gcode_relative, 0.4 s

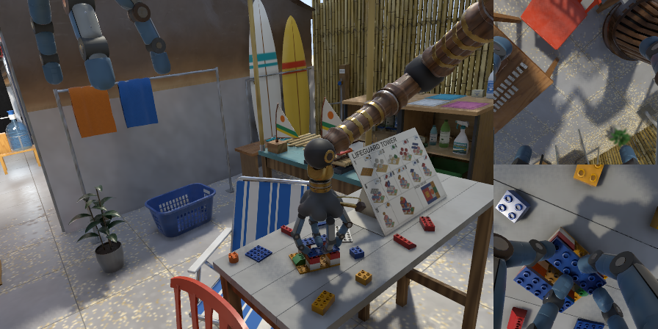R 492 -94 73, 0 0 -100, 43 90 0, 76, tips 0 -48 178, 18 -1 178, 0 48 178, -18 -1 178. L 368 479 633, 0 0 -100, 0 -100 0, 195, tips 0 110 179, 110 0 179, 0 -110 179, -110 0 179. Base. Camera -65 572 642, 75 -57 -33, -63 -77 -10

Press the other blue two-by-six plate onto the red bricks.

T1 G91 G1 X0.3 Y0.2 Z-12.4 A0.0 B0.0 C0.0 S60.8
T2 G91 G1 X-0.4 Y-0.1 Z0.2
